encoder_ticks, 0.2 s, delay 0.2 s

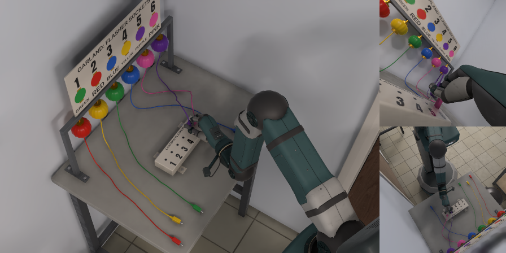R joints 14 61 116 -87 7, 648 -128 64, 79 -13 -60, 57 -24 79, 0, tips 44 49 117, 22 46 119, 6 34 76. Torso joints 635. Camera -24 614 1501, 39 -42 -82, -72 -69 1
2209,2739,3373,1061,2124,0,44,49,117,22,46,119,6,34,76,635

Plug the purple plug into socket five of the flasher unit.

2209,2749,3366,1055,2120,0,26,64,111,20,40,115,6,34,77,635
